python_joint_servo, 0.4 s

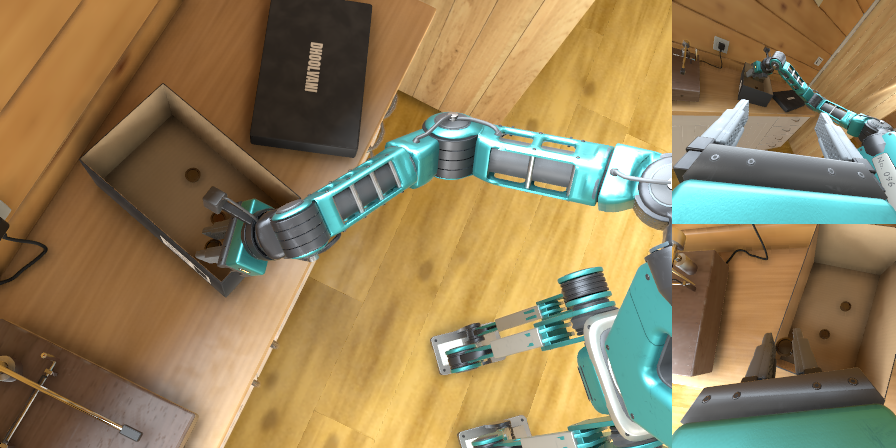R joints 61 36 -43 77 -149 84 49, 655 -339 173, 56 -25 -79, -44 -90 -3, 26. L joints 38 47 -7 131 -76 62 9, 374 101 394, 29 -94 -18, -88 -34 34, 94. Torso joints 190. Camera 630 -66 1120, -17 -27 -95, -96 24 10
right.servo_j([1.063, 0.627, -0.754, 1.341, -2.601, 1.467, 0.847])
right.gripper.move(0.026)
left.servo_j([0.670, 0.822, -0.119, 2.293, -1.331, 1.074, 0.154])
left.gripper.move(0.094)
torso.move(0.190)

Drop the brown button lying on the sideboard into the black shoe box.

right.servo_j([1.081, 0.691, -0.804, 1.175, -2.583, 1.451, 0.946])
right.gripper.move(0.000)
left.servo_j([0.670, 0.822, -0.120, 2.292, -1.332, 1.074, 0.153])
